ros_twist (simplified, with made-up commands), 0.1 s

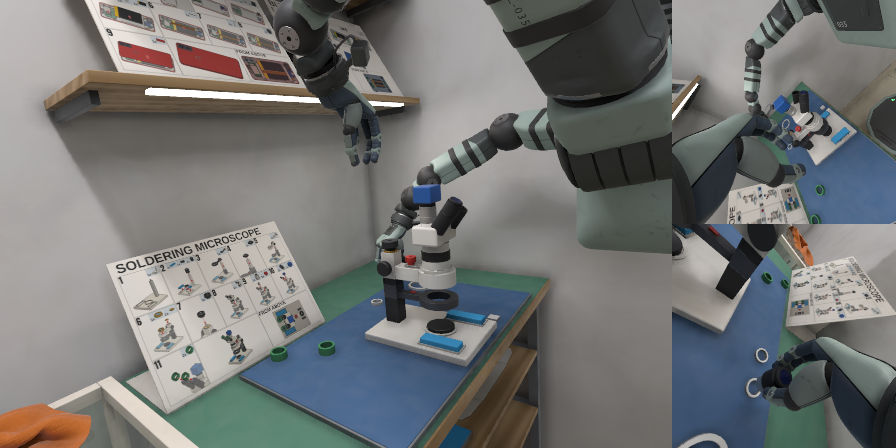R 610 -177 101, 2 -4 -100, 42 91 -3, 23, tips 12 19 105, 21 54 106, 5 55 105, -8 34 50. L 396 199 414, 0 0 -100, -8 100 0, 30, tips 12 -18 105, 20 -60 105, 5 -61 105, -9 -34 55. Base. Camera 41 677 420, 65 -74 -18, -76 -65 -11

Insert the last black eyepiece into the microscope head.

right_twist: {linear: {x: -0.142, y: 0.013, z: 0.158}, angular: {x: -0.20, y: -0.10, z: 0.60}}
right_gripper: {position: 0.008}
right_thumb: {thumb_x: 0.000, thumb_y: 0.010, thumb_z: -0.010}
right_index: {index_x: 0.000, index_y: 0.000, index_z: 0.000}
right_middle: {middle_x: 0.000, middle_y: 0.000, middle_z: 0.000}
right_ring: {ring_x: 0.000, ring_y: 0.010, ring_z: -0.008}
left_twist: {linear: {x: 0.000, y: 0.000, z: 0.000}, angular: {x: 0.00, y: 0.00, z: 0.00}}
left_gripper: {position: 0.030}
left_thumb: {thumb_x: 0.000, thumb_y: 0.000, thumb_z: 0.000}
left_index: {index_x: 0.000, index_y: 0.000, index_z: 0.000}
left_middle: {middle_x: 0.000, middle_y: 0.000, middle_z: 0.000}
left_ring: {ring_x: 0.000, ring_y: 0.000, ring_z: 0.000}
cmd_vel: {linear: {x: 0.000, y: 0.000}, angular: {z: 0.00}}
